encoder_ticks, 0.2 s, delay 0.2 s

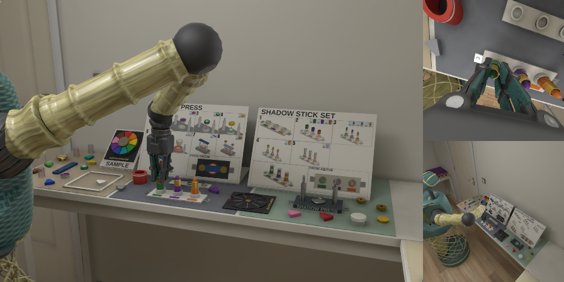R joints 127 42 45 125 -73 -59 41, 586 -153 69, -2 6 -100, 45 -89 -7, 17. Torso joints 575. Base. Camera -273 -1293 584, 67 69 -27, 71 -70 -1
3495,2527,2564,3476,1213,1382,2517,17,575,0,0,2048

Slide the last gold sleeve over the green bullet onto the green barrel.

3492,2526,2561,3477,1208,1387,2519,13,575,0,0,2048
